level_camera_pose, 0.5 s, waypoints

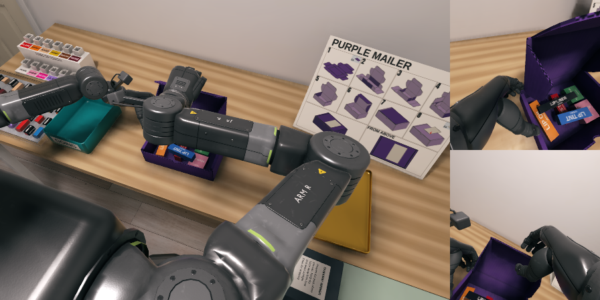R -101 506 523, -4 86 52, 28 -49 83, 35, tips 15 21 124, 21 71 126, 4 71 125, -12 71 122, -27 73 109. L -200 688 572, 45 79 -42, -40 -24 -88, 84, tips 15 3 124, 21 -96 125, 4 -96 125, -12 -97 122, -27 -96 107. Base. Camera 754, 1 83 56, 100 -2 0
R475627381496586552528451583035t500500500i500500500m500500500r500500500l500500500 L450672393545579458460476412084t500500500i500500500m500500500r500500500l500500500 B500500500

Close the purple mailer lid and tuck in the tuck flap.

R472625386478595522531485594053t500491500i500509500m500508500r500509500l500508500 L450674393545580460460478411069t490483500l500499499
